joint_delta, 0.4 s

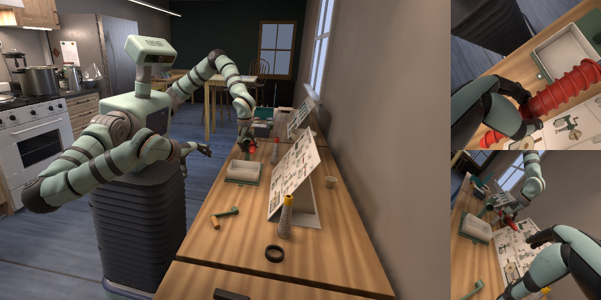R joints 6 73 23 125 137 -68 -10, 395 -264 257, 18 43 -88, 46 75 47, 81, tips 13 -10 103, 18 89 104, 3 90 105. L joints 141 32 -131 94 -59 59 57, 523 67 201, 66 20 -73, 69 22 69, 21, tips 15 -22 104, 22 -57 105, 10 -56 104. Torso joints 214. Base. Camera 670 -936 598, -24 90 -37, 96 27 2

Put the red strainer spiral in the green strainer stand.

R502501498502498503502500t500500500i500500500m500500500 L505423480573466466579485t505460477i495521492m494521490 B500500500
